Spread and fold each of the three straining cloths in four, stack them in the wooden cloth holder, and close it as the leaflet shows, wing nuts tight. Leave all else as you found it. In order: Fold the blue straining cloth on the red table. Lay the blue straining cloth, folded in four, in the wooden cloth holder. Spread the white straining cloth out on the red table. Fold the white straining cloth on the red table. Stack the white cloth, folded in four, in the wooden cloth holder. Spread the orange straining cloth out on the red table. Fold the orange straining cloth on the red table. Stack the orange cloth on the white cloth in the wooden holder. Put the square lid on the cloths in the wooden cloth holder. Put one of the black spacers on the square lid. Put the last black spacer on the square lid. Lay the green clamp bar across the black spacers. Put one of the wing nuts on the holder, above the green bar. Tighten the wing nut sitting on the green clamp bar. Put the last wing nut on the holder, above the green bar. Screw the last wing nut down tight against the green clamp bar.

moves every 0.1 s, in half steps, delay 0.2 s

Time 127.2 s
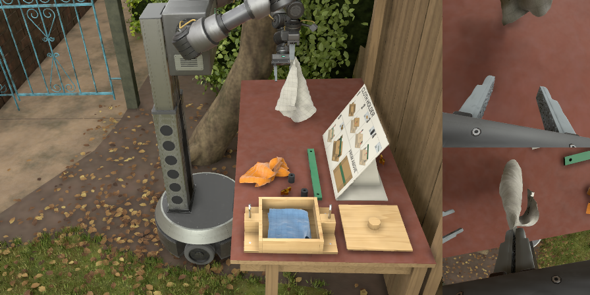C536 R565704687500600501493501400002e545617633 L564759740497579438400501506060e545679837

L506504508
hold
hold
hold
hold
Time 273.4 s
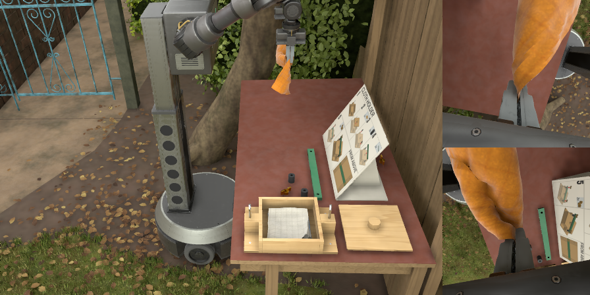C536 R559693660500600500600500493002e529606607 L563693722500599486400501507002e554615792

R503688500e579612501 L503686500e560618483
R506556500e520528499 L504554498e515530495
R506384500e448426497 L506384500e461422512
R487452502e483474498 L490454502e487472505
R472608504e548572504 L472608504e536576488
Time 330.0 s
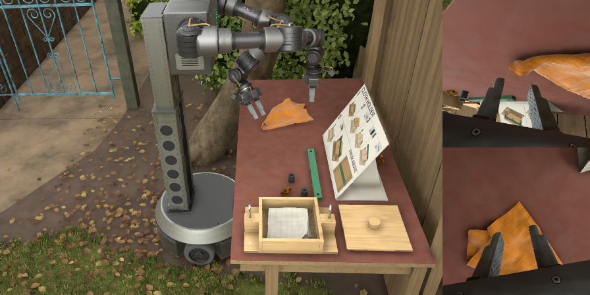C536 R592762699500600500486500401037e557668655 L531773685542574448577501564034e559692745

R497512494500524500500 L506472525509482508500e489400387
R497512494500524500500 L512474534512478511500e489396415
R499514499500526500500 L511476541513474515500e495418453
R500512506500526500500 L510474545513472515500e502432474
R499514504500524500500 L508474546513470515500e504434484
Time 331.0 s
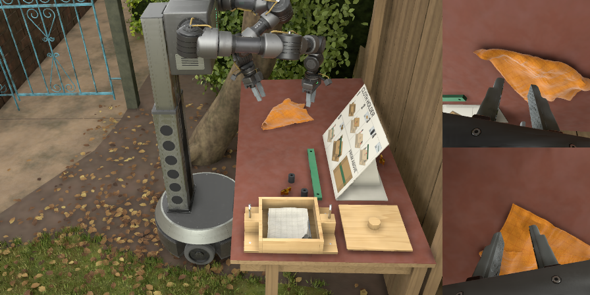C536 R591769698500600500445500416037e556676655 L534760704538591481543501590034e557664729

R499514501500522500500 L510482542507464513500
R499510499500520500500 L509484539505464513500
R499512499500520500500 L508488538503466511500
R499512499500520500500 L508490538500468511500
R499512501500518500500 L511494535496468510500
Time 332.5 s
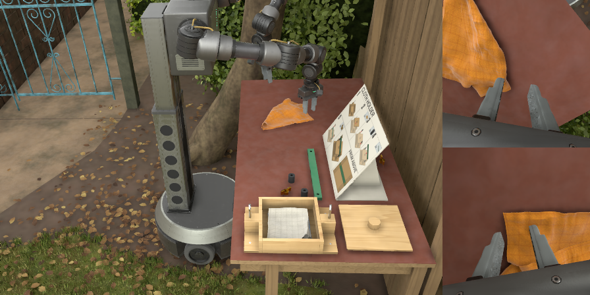C536 R590779698500600500412500453037e554686655 L544753732513599501456505589034e568651768

R499512501500514500500 L521498528497466509500
R499512501500514500500 L522498526496466510500
R499514499500512500500 L522498523496466510500
R500512500500512500500 L522500523499468510500
R500508500 L513500515499478507500
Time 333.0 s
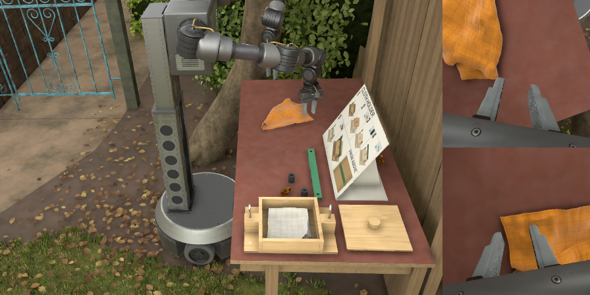C536 R590782698500600500406500465037e554689656 L550752739504600501431502572034e568651785

L506500506
hold
hold
hold
R499504499
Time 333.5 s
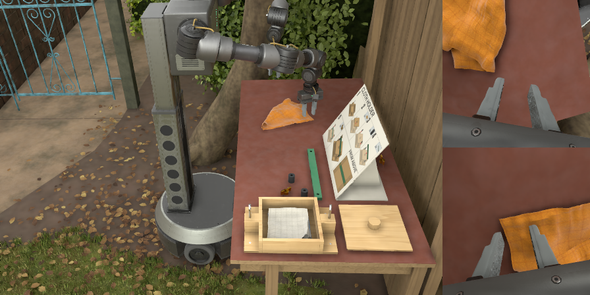C536 R590783698500600500405500469037e553690657 L552752742500600500422500563034e567652792

R499510499
R499516499
R499518499e496504510
R499518499
R499516499
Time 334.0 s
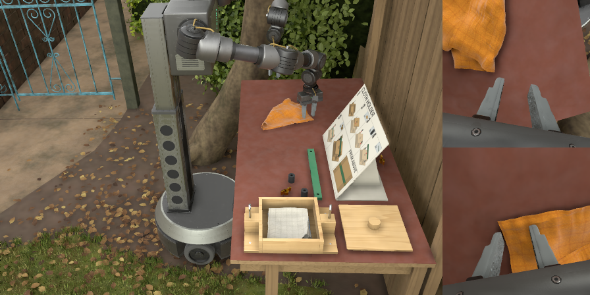C536 R589786698500600500405500469037e553691657 L552752742500600500422500563034e567652792

R499516499
R500510500
hold
R499502499500500500497
R499502499500500500496
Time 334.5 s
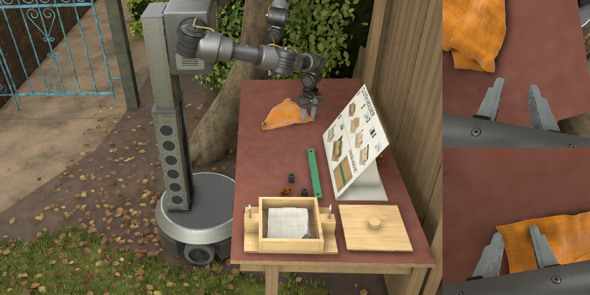C536 R589789698500600500405500469037e552693659 L552752742500600500422500563034e567651792

R499502499500500500509
hold
hold
hold
R500502500
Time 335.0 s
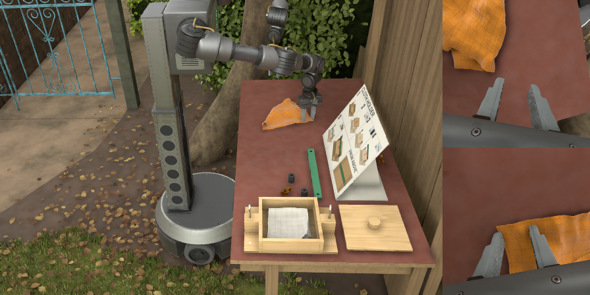C536 R589789698500600500405500469036e552693659 L552752742500600500422500563034e567651792

hold
hold
R500502500500500500490
hold
hold
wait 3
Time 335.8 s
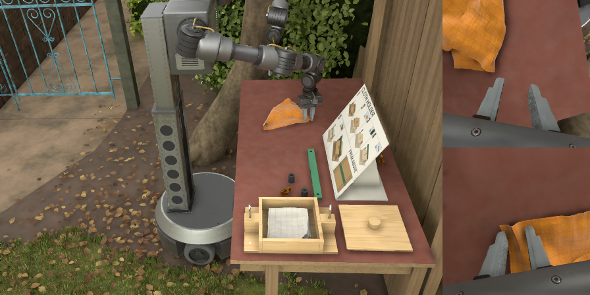C536 R589789698500600500405500469026e552693659 L552752742500600500422500563034e567651792

R500504500500500500492
hold
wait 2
R499502499500500500491
R499502499500500500491
R500504500500500500495
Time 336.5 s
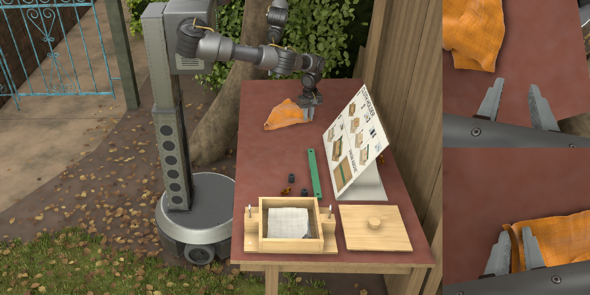C536 R589789698500600500405500469018e552693659 L552752742500600500422500563034e567651792

hold
hold
hold
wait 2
R498494496500502500500 L510502498500498500500
R500484492500506500500 L520506497500496500500
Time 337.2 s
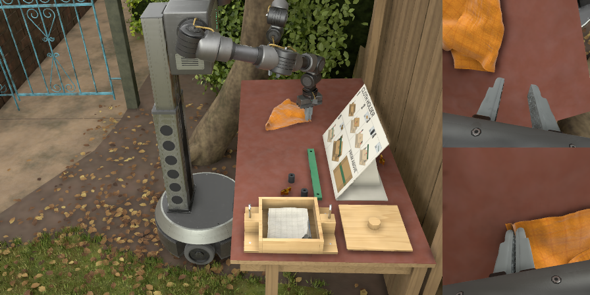C536 R589789698500600500405500469002e552693659 L552752742500600500422500563034e567651792

R502476486500508500500 L531510494500494500500
R502472483500510500500 L538512489500492500500
R501478479500512500500 L539514488500492500500
R499484480500512500500 L538518486500492500500
R501492476500512500500 L536520485500492500500
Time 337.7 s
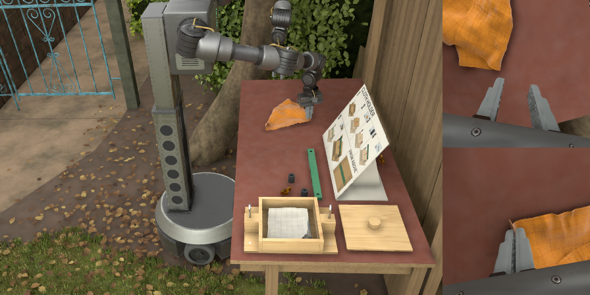C536 R589785695500600500404500474002e553691654 L558754740500600500420500559034e567653792

R501494476500512500500 L538522483501494499500
R501496473501512501500 L536522482501494499500
R501496476501512501500 L532524481500492500500
R501496476500512500500 L531524482499492499500
R499498477500512500500 L532526484499494499500
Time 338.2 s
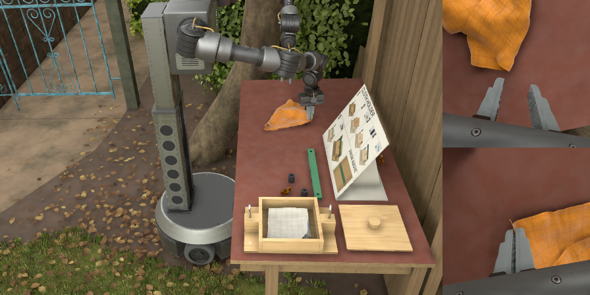C536 R590783689500600500401500484002e554690647 L568759736500600501416499554034e568657787

R499498477500512500500 L529528484500494500500
R501500479500512500500 L529528484500494500500
R501500479500512500500 L526530484500494500500
R501500479500512500500 L526532484499494499500
R500500483500512500500 L526534484500494497500
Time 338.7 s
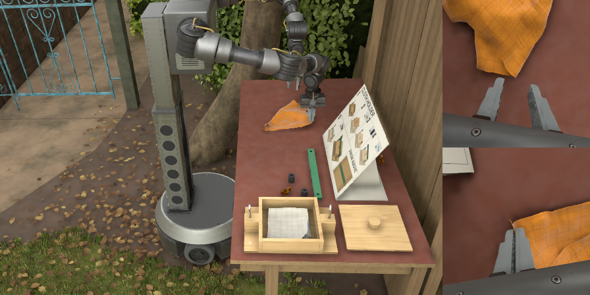C536 R590782683500600500400500495002e553690641 L576766732499600500413499549034e569663782

R500500483500512500500 L524534487501494499500
R500500486500510500500 L518526490500496500500
R501500490500506500500 L513518493500496500500e500508483
L507510496
hold
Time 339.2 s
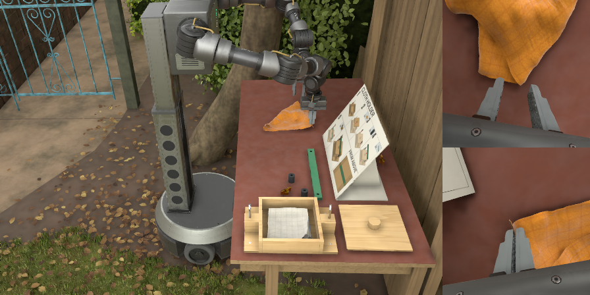C536 R590782678500600500400500506002e553691637 L582775728499600501410499544034e569670776

hold
hold
L510502496
L520506488499498499500
L529514484
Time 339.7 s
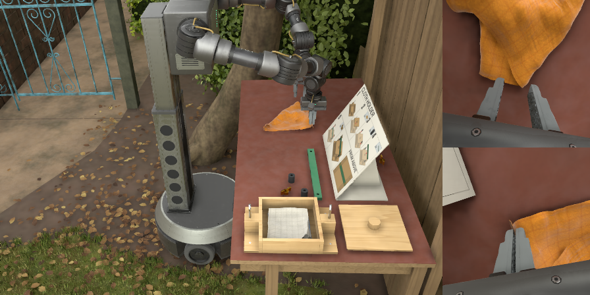C536 R590782678500600500400500507002e553691636 L583776728500600501410499543034e569671775

L533518479500496500500
L532518481
L528518485500496500500
R499498499 L520520491
L510522496
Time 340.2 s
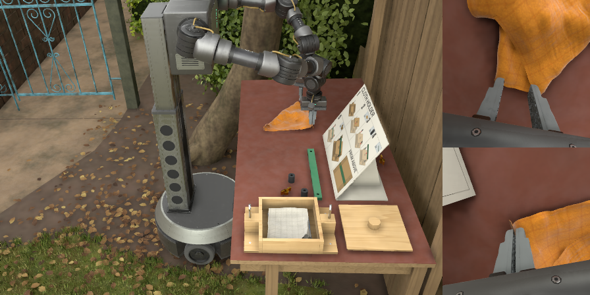C536 R590782678500600500400500507002e553691636 L590779724500600500409499541034e568674768

L504522498
L501522499
L499524499
L500524500
L500520500
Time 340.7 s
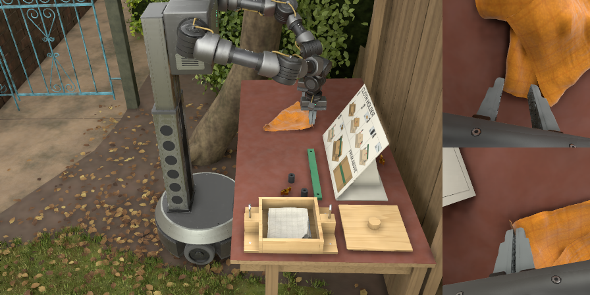C536 R590782678500600500400500507002e553691636 L593785722499600500409499540034e567679764

L500514500
hold
L500502500500500500497
hold
hold
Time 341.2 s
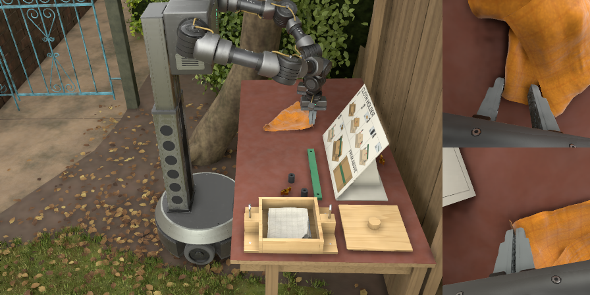C536 R590782678500600500400500507002e553691636 L593789722500600500409500540034e566682763

hold
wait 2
L500502503500500500492
hold
L500502500
hold
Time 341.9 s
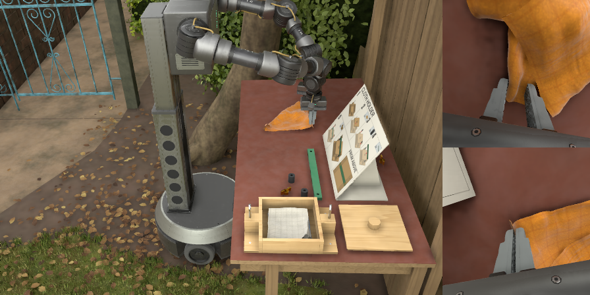C536 R590782678500600500400500507002e553691636 L593789722499600500409499541024e566683763

L500502500501500499490
hold
hold
hold
L500504500500500500493
L500504500500500500493
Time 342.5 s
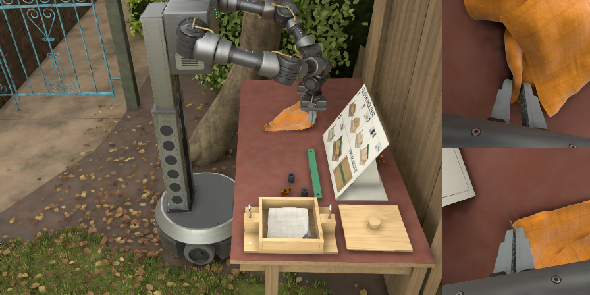C536 R590782678500600500400500507002e553691636 L593789722500600501409500540014e566683763

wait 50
L500502500
hold
L500500500
L499498501
L500496500
L500494500
L500490500500498500500
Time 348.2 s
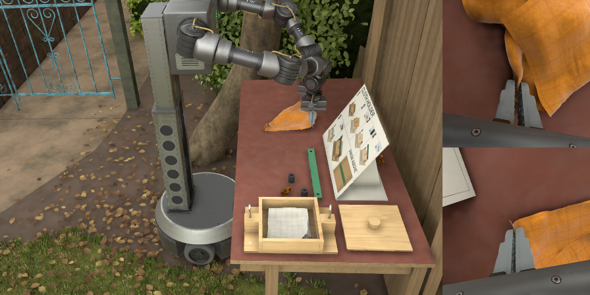C536 R590782678500600500400500507002e553691636 L593789722500600501409500541006e566682763

L499486501
L500482503500496500500
L499480504500494500500
hold
L500496500
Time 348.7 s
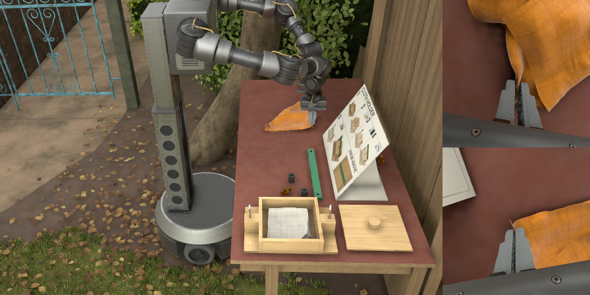C536 R590782678500600500400500507002e553691636 L593786723500600501408500539006e567680764

hold
L500500500
hold
R499496501 L499494504500498500500
R496486502 L497484511500494500500
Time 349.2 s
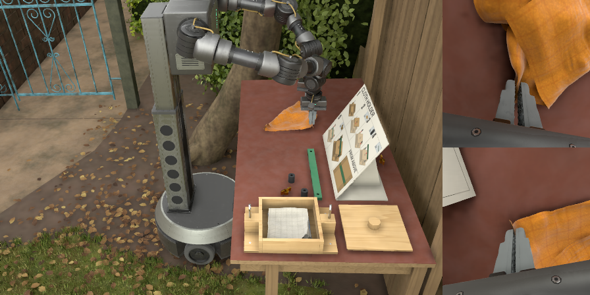C536 R590782678500600500400500507002e553691636 L593785723500600501407500537006e567679765

R494474503e505478491 L496470518499490499500
R492464503e508466488 L492460526500486500500
R489458503e510458490 L489454529499484501500e508462541
R487456505e510454490 L488452527499486501500
R485456505e508452488 L485452524500488500500
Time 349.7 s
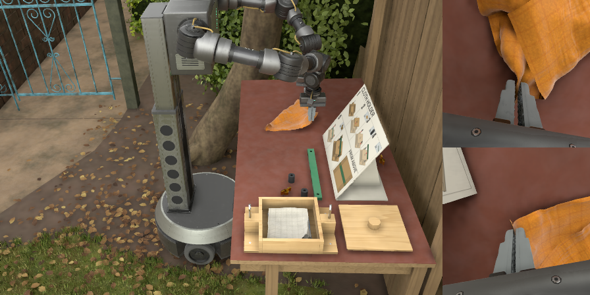C536 R589776678500600500400500507002e554687634 L592778727500600501405500530006e568675771

R483456503e508454491 L485452522500488500500
R482454502e505450489 L485450522500488500500
R479454502e507448493 L481450520501488501500
R477454503e506448494 L478450520501488501500
R476452505e503442494 L476452519500488500500
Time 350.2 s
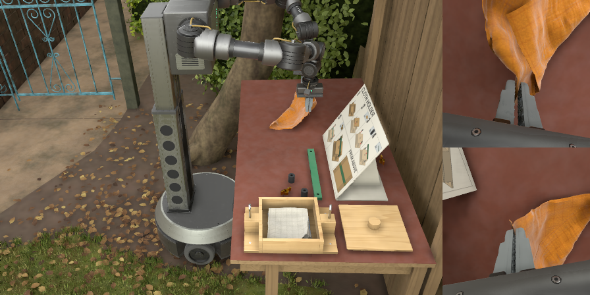C536 R585765679500600500400500507002e556674631 L588765733500600500402500519006e569666781

R475452503e501442493 L476452519500490500500
R473452502 L474450516500490500500
R472454504e497452494 L472452515501492501500
R472454504e496450496 L473452513500494503500
R472454504e496456496 L472452512
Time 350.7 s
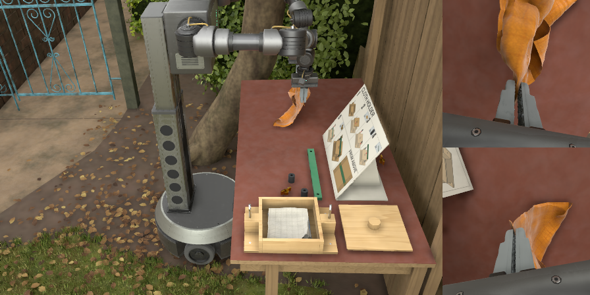C536 R578752680500600500400500507002e556661629 L582753738501600500400501509006e568657790

R472452504e494450497 L472450509500498500500
R469452504499500501500e493446499 L469452506
R468454502500500503500e491456497 L469456506500500503500e490452507
R469452504502500504500 L469452506e487442507
R469452504500500506500 L469450506500500506500
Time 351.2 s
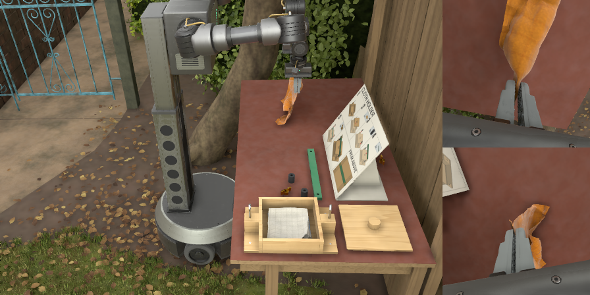C536 R571740681500600500400500507002e555647628 L574740741500600500400500507006e566649795

R468454502500500506500e487450502 L468452505500500506500
R466452504500500506500e484442502 L466452507500500506500
R463452504500500506500 L463456507502500507500
R462454505499500507500 L462456505502500507500e487464507
R462458502500500508500 L462458502502500507500e483450503
